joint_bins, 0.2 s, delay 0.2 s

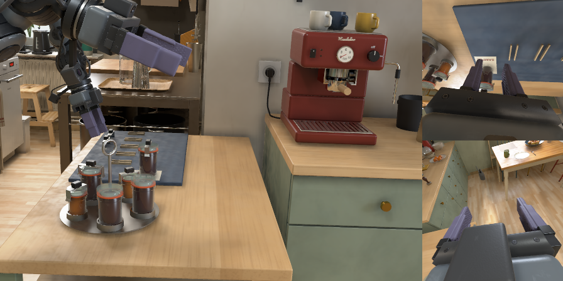R joints -7 22 -6 135 10 -59 16, 526 -291 1227, 93 -9 -36, -10 -100 0, 94. L joints 42 89 -107 121 -3 -26 79, 266 400 929, 37 -10 -92, 24 97 -1, 40. Torso joints 606. Base. Camera 563 -953 1302, 2 96 -28, 100 -1 4

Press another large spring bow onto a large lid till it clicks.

128 128 128 128 128 128 128 255 130 129 136 105 102 149 139 109 128 128 128 128
